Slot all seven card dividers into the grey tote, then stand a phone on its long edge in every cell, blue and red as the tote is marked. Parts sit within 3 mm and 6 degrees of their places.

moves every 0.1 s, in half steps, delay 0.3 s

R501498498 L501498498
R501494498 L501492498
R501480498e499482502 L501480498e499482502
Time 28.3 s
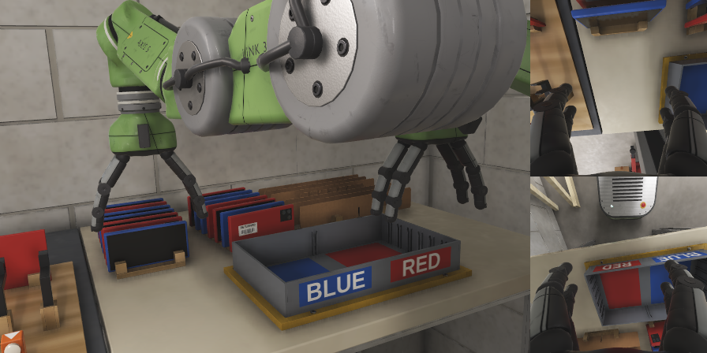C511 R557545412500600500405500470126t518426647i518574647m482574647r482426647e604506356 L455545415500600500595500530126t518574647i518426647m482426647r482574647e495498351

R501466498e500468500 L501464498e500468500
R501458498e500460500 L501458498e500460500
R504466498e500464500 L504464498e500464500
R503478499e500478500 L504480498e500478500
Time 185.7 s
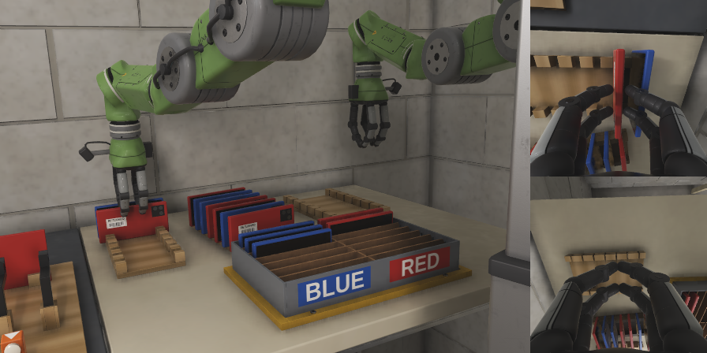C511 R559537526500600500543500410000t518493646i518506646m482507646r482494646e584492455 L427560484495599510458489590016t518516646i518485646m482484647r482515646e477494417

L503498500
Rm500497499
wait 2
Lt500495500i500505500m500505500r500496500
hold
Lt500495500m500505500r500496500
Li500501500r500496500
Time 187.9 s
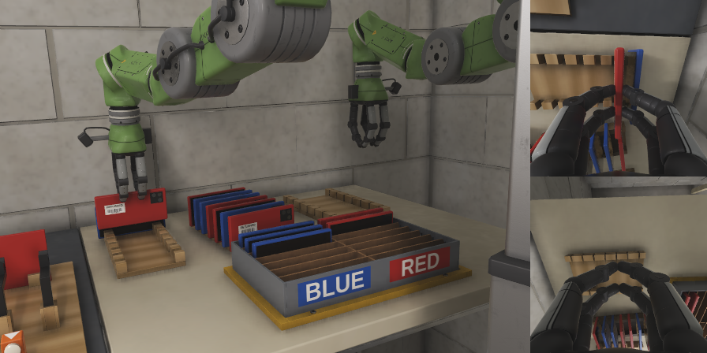C511 R559537526500600500543500410000t518493646i518506646m482507646r482494646e584492455 L427551484495599510458489590004t518510646i518490646m482490646r482510645e477491417

L602492463497500498500
L607498464
L607500464
L605502462
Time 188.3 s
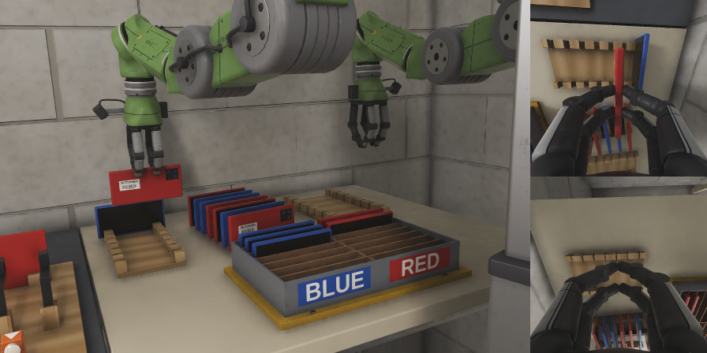C511 R559537526500600500543500410000t518493646i518506646m482507646r482494646e584492455 L439540480494599511458488590004t518510646i518490646m482490646r482510645e486493410

L605502462497500498500
L606500461
L606500461497500498500
L606500461
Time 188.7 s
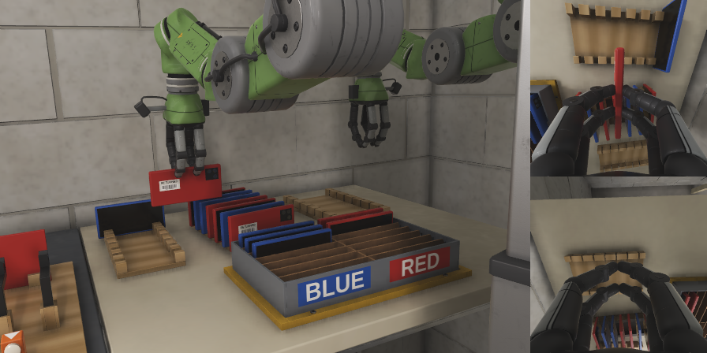C511 R559537526500600499543500410000t518493646i518506646m482507646r482494646e584492455 L461539473494599510458488590004t518510646i518490646m482490646r482510645e498497400

L605500462
L605500462497500498500
L605500462
L605500462
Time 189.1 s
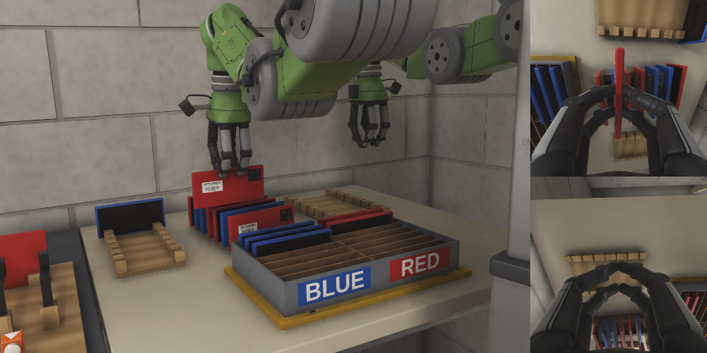C511 R559537526500600500543500410000t518493646i518506646m482507646r482494646e584492455 L483539466495599509458489590004t518510646i518490646m482490646r482510645e508499389

L603500461
L603500461498500496500
Rm500497499 L605502462
L605504462497500498500
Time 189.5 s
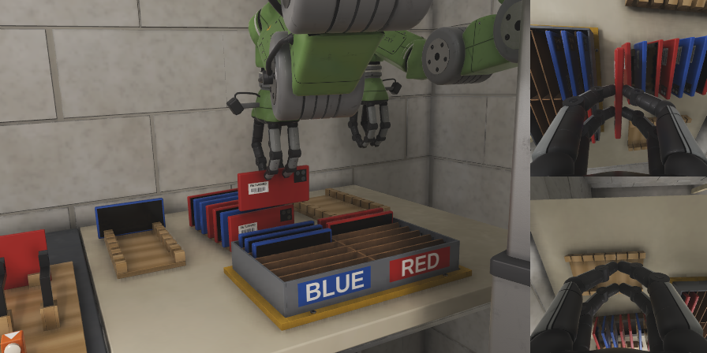C511 R559537526500600500543500410000t518493646i518506646m482507646r482494646e584492456 L507539458495599509458490590004t518510646i518490646m482490646r482510645e515498377

L599506463
L590508466
L572510472
L552508479
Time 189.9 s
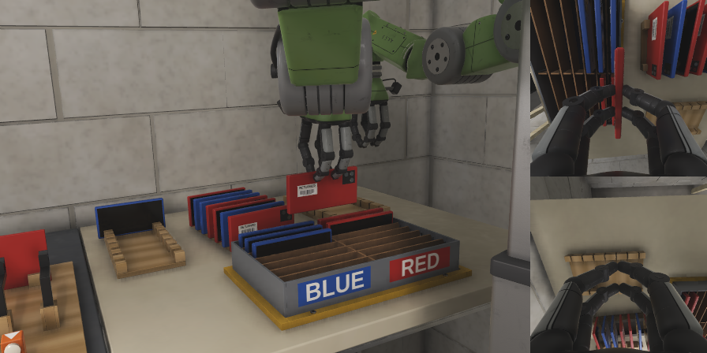C511 R559537526500600500543500410000t518493646i518506646m482507646r482494646e583492456 L529540451495600508458491590004t518510646i518490646m482490646r482510645e516496372

L532504484
hold
L504500495
hold
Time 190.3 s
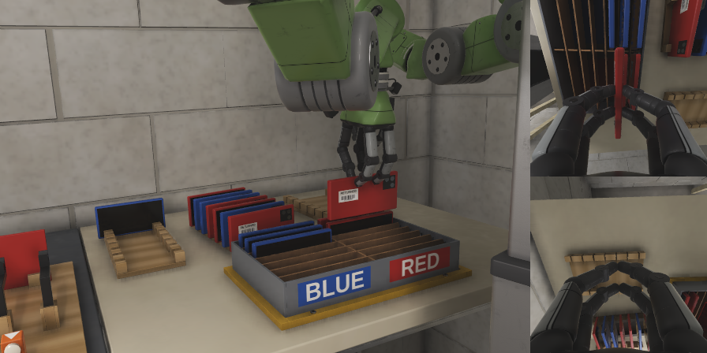C511 R559537526500600500543500410000t518493646i518506646m482507646r482494646e583492456 L542542446496600507458492590004t518510646i518490646m482490646r482510645e517496372

hold
hold
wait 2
L501512498
L501526498
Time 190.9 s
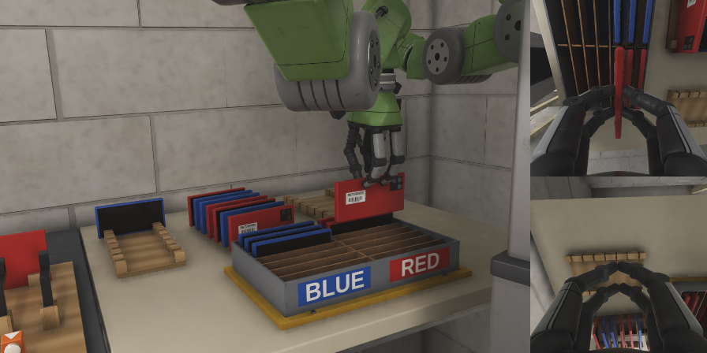C511 R559537526500600500543500410000t518493646i518506646m482507646r482494646e584492456 L543542446496600507458492590004t518510646i518490646m482490646r482510645e517496372

L500540497
L500546497503500500500
L501550496504500501500
L502550494506500502500
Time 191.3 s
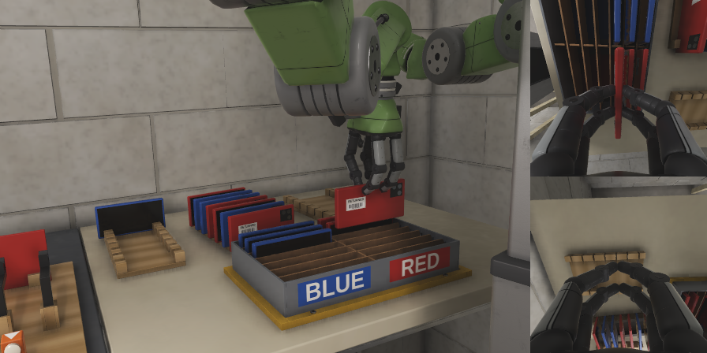C511 R559537526500600500543500410000t518493646i518506646m482507646r482494646e584492456 L544546446496600507458492590004t518510646i518490646m482490646r482510645e517497372

Rm500496499 L503542492508500503500
L502534491509500502500
L502524494
Rm500496498 L501516496
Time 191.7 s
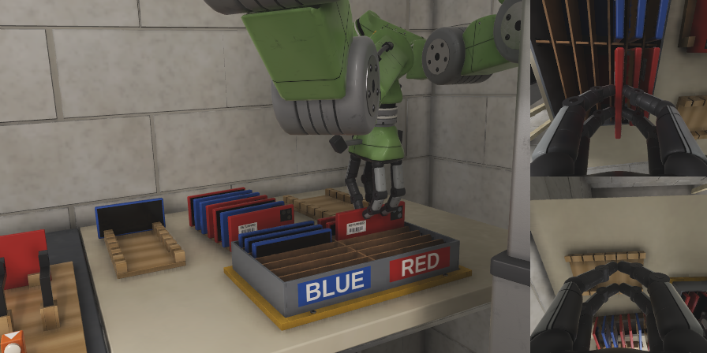C511 R559537526500600500543500410000t518493646i518506646m482507646r482494646e584492456 L544557446495599509458489590004t518510646i518490646m482490646r482510645e516502370

hold
hold
hold
hold
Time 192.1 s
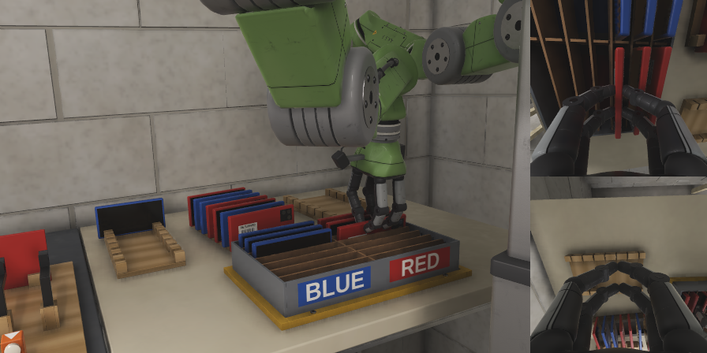C511 R559537526500600500543500410000t518493646i518506646m482507646r482494646e583492456 L544561445495599512458487590004t518510646i518490646m482490646r482510645e515504367

L500500497
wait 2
L498502499t500485493i500523489m500524488r500478489
Ri500497498 Lt500495498i500508497m500508497r500492497
Lt500501500i500499500m500499500r500501500
Lt500501500i500499500m500499500r500501500
Ri500497499m500497499 Lt500501500i500499500m500499500r500501500
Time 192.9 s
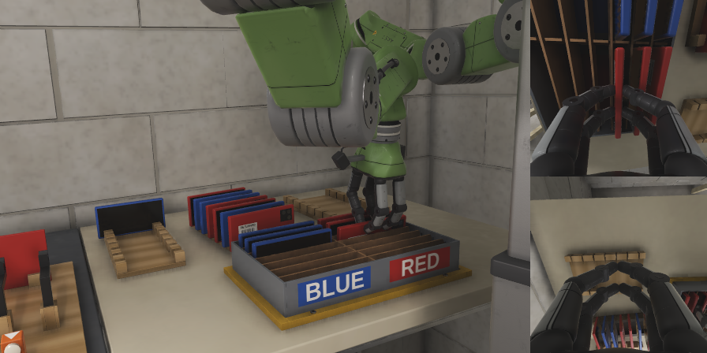C511 R559537526500600500543500410000t518493646i518506646m482507646r482494646e583492456 L544561445495599512458486590005t518510646i518490646m482490646r482510645e515505367

Lt500502500i500498500m500498500r500501500
hold
Lr500501499
L501498496
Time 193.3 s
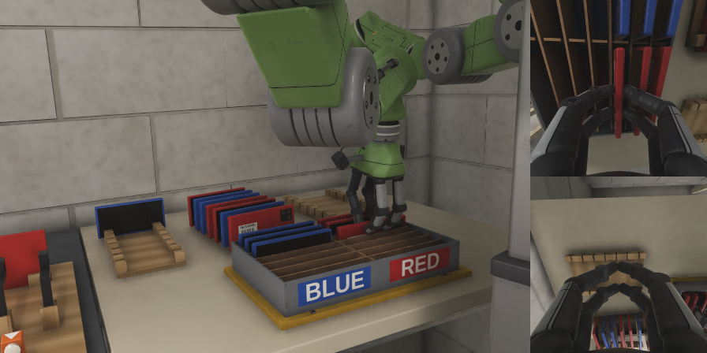C511 R559537526500600500543500410000t518493646i518506646m482507646r482494646e583492456 L544562445495599512458486590009t518512646i518488646m482488646r482513646e515505367

L500494497
L500492500
L498488503
L498484503
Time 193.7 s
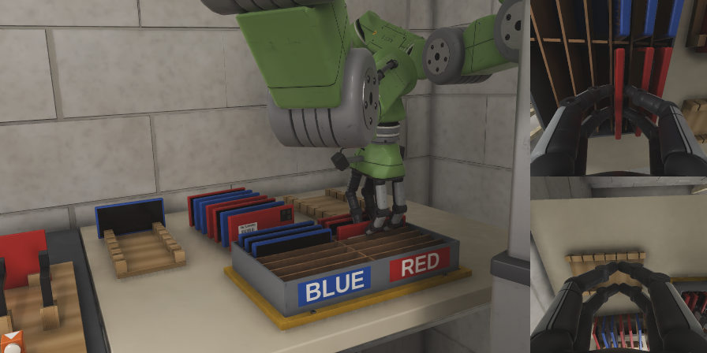C511 R559537526500600500543500410000t518493646i518506646m482507646r482494646e583492456 L544562445495599512458487590012t518514646i518486646m482486646r482513645e515505367

Re500498500 L499472502e502508507
L494462501m500499500r500500501
L471462511t500501500i500499500m500498500r500501501
Ri500496498 L443468522
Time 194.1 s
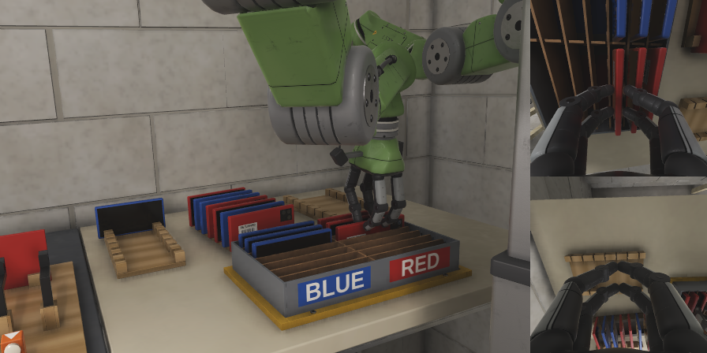C511 R559537526500600500543500410000t518493646i518506646m482507646r482494646e583492456 L543560446495599512458486590012t518514646i518486646m482486646r482514645e515504368

L417482529t500501500i500498500
Ri500496499 L402492535t500501500r500501500
L394498539
L392500538
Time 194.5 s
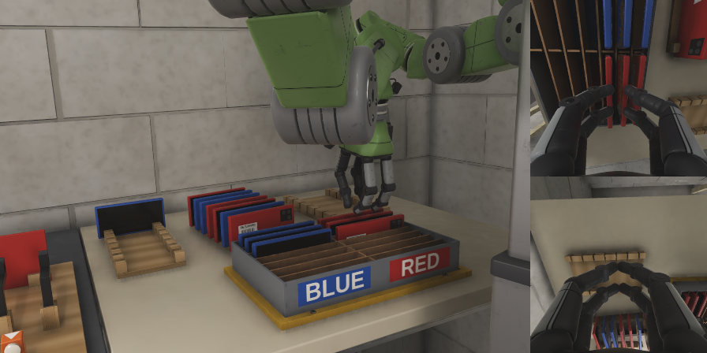C511 R559537526500600500543500410000t518493646i518506646m482507646r482494646e584492456 L535552449495599512458487590013t518515646i518485646m482485646r482515646e516504369

L394500539
L395500538500500503500
L394498539
L394498539499500502500
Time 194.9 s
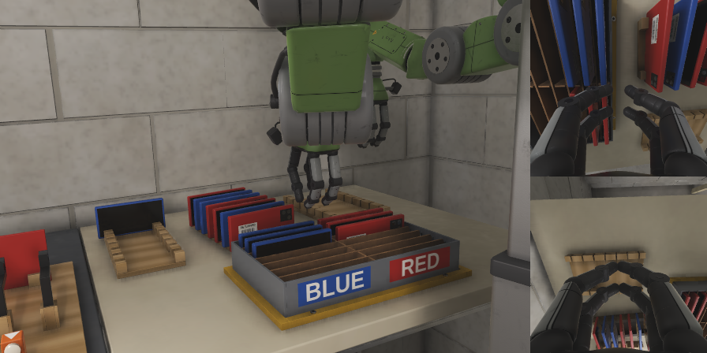C511 R559537526500600500543500410000t518493646i518506646m482507646r482494646e584492455 L513552457496599512458487590016t518516646i518484646m482484646r482515646e515505375

L394500539
L394500539
L394498539
L394498539
